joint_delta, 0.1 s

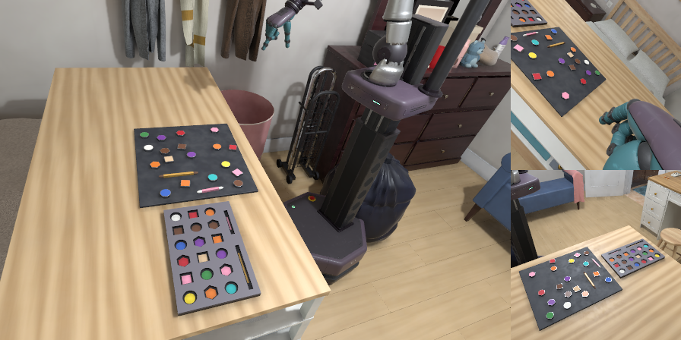R joints 76 12 17 113 43 43 -88, 348 -298 1201, 0 0 -100, 100 0 0, 72, tips 15 -12 123, 15 106 124, 6 43 74, -10 40 66, -22 39 60. Torso joints 850. Base. Camera 1150 629 1591, -51 -58 -64, -82 56 14

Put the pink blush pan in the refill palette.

R499498501502500499501499t500500500i500500500m500500500r500500500l500500500 B518518486
